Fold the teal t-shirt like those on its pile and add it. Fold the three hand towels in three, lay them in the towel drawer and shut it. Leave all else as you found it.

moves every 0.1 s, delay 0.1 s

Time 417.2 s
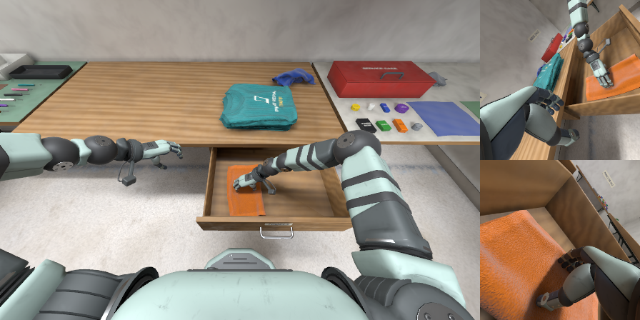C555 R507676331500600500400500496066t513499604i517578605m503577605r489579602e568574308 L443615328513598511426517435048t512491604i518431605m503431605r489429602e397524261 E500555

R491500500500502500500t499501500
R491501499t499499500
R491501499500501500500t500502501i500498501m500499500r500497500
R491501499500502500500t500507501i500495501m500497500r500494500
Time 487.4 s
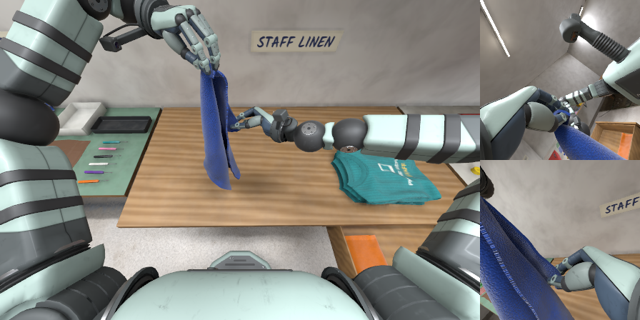C555 R497578336406534497497500600000t513531606i518543606m508544606r490538602e602539282 L486535323555573460441568543000t512460602i519453606m503451606r489459602e416541295 E500555

R504496497501500496500 L497501498501497501500
R507493496503501493500 L495502498501495502500
R508491495503502491500 L493502497501494503500
R508491495503502491500 L493502497501493503500
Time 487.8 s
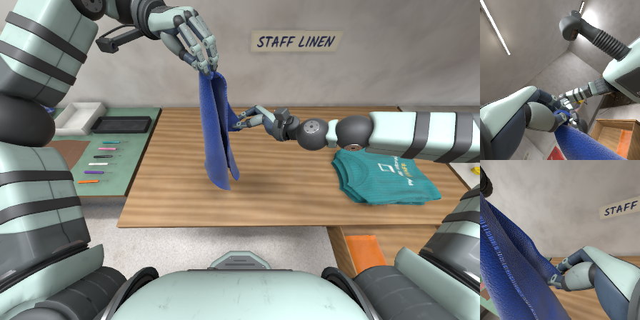C555 R499577335408539498497498600000t513531606i518543606m508544606r490538602e602536279 L485536323556574462438567541000t512460602i519453606m503451606r489459602e414541294 E500555

R508491496503501491500 L493502497501493503500
R509491496503501491500 L493503498501494503500
R509491496503502490500 L494502499501494503500
R508492496504502490500e498489491 L495502498501493503500
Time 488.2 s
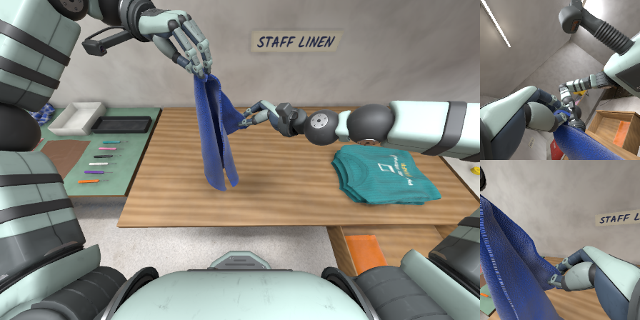C555 R503574334414551502499494600000t513531606i518543606m508544606r490538602e603530274 L482537323556577469431564535000t512460602i518453606m503451606r489459602e410541291 E500555

R507492496504502491500 L494502498501493502500
R508491495503501491500 L494503498501493502500
R508491495503501491500 L495503498500493503500
R508491496503502491500 L495502498501493503500
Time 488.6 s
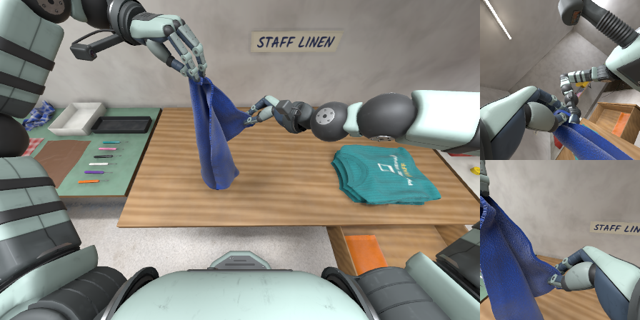C555 R506571333422562507500489599000t513531606i518543606m508544606r490538602e602525269 L480539323555580476426561529000t512460602i518453606m503451606r489459602e405543289 E500555

R507491496503502491500 L495502498501494503500
R506490495503502491500 L496503498501494503500
R506490495503502490500e495492493 L497504499501493503500
R506490495504501490500e498496496 L496504499501493502500
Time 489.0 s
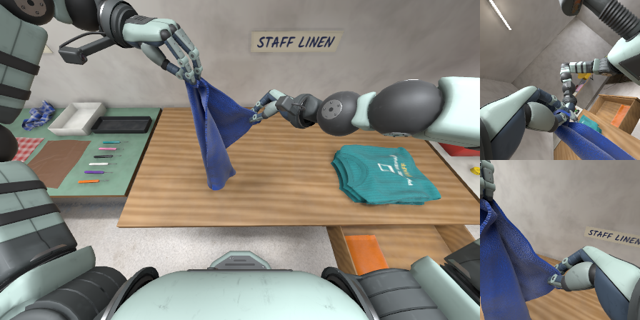C555 R510567332431572512501484599000t513532606i518543606m508544607r490538602e600520264 L477540323554582482421557522000t511460602i518453606m503451606r489459602e402544286 E500555

R507490495504501491500e499498498 L496504499501493502500
R507490496503502491500e498498499 L497504499501494503500
R506490495503502491500e496497500 L498504499501494503500
R504489495503502491500e495496501 L498504499500493503500
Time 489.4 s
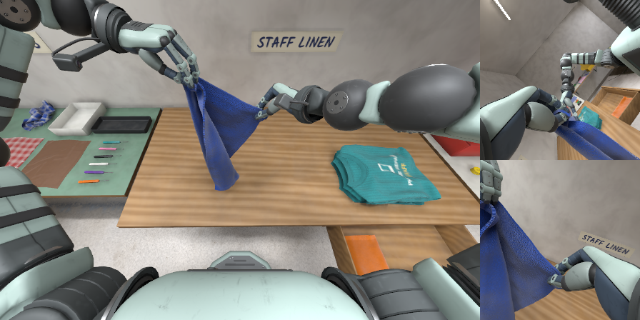C555 R513564330442580518501479598000t513532606i518543606m508544607r490538602e599518262 L476542324552584488417554514000t511460602i518453606m503451606r489459602e398545284 E500555

R504489495503501491500e494496501 L498505498501493503500
R504490495503501491500e494496502 L498505499501493503500
R504489494504502491500e494496502 L499505499501493502500
R504489495504502491500e493496503 L499505499501494502500
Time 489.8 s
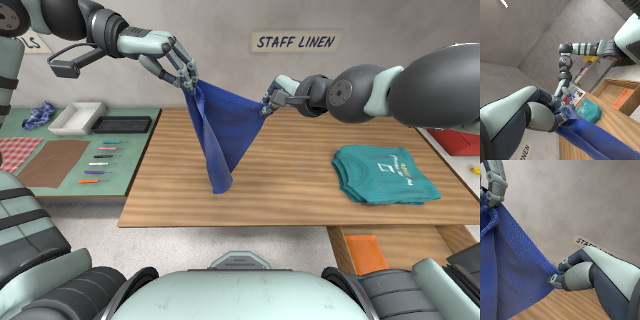C555 R515559329454586522500475597000t513532606i518543606m508544607r490538602e597517262 L475545324549587494413550506000t511460602i518453606m503451606r489459602e396547282 E500555

R505489495503502491500e493496503 L498505499501494503500
R506489495503502491500e493496502 L498505500501493503500
R506489494503501491500e492494498 L498505500501493503500
R506489494503501490500e491491494 L497505499501493503500
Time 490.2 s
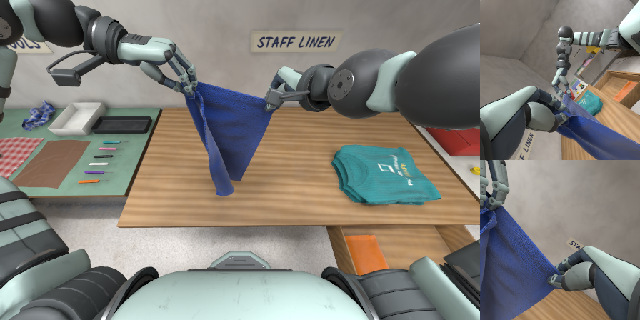C555 R518554327468590529499469595000t513532606i518543606m508544607r490538602e593514262 L474548325546589500411546497000t511460602i518453606m503451606r489457603e393548279 E500555

R506489494503502490500 L496505499501493503500
R506490495503502491500 L496505499501494502500r502507497
R505493497502501495500 L498503499500496501500
R504498498 Lr501508496
